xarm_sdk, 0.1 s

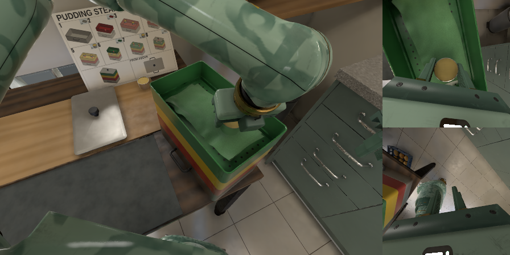R 397 -320 985, -1 0 -100, -1 -100 0, 28. L 410 -24 995, 32 13 -94, 35 -94 -1, 50. Base. Head 12 55. Camera 159 15 1308, 56 12 -82, 21 -98 0
right.set_servo_cartesian([396.8, -320.4, 985.2, -179.9, 0.4, -0.7])
right.set_gripper_position(220)
left.set_servo_cartesian([410.4, -23.7, 995.3, -179.1, -20.1, 20.4])
left.set_gripper_position(385)
base.move(0.0, 0.0, 0.0)
head.move(12.1, 54.9)

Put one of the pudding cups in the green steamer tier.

right.set_servo_cartesian([396.9, -320.2, 985.0, -179.9, 0.5, -0.7])
left.set_servo_cartesian([409.9, -24.1, 987.8, -179.1, -20.1, 20.4])
left.set_gripper_position(313)
head.move(12.3, 54.9)
